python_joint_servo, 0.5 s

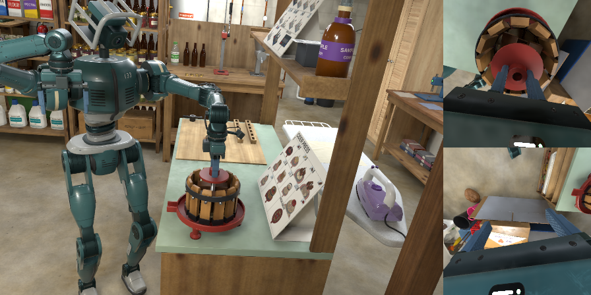R joints 133 53 -100 107 -58 106 -109, 373 -239 408, 0 0 -100, 26 97 0, 110. L joints 90 20 -82 52 -95 96 95, 614 177 216, 1 1 -100, 89 -46 0, 35. Torso joints 436. Base. Camera 1501 -473 798, -73 55 -41, 57 82 9
right.servo_j([2.321, 0.932, -1.747, 1.872, -1.012, 1.849, -1.901])
right.gripper.move(0.110)
left.servo_j([1.573, 0.344, -1.436, 0.905, -1.667, 1.679, 1.650])
left.gripper.move(0.035)
torso.move(0.436)
base.move(0.000, 0.000, 0.000)

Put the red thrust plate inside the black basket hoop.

right.servo_j([2.322, 0.933, -1.746, 1.875, -1.011, 1.849, -1.900])
left.servo_j([1.502, 0.356, -1.455, 0.925, -1.692, 1.604, 1.659])
left.gripper.move(0.000)
